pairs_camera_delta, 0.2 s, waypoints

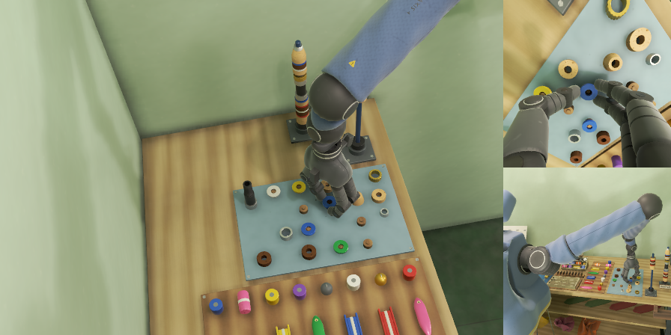R 175 73 1418, 12 60 79, 72 50 -48, 22, tips 0 -23 176, 15 21 177, -15 22 177. Base. Camera 1220, -11 -59 -80

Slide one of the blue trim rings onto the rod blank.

position x=-1 y=-22 z=-22 rotation rx=-0.1 ry=-0.2 rz=-0.4 grip=-15 thumb thumb_x=+0 thumb_y=+9 thumb_z=-3 index index_x=+0 index_y=-7 index_z=-2 middle middle_x=+0 middle_y=-7 middle_z=-2 | base forward=+0 left=+0 turn_left=+0.0
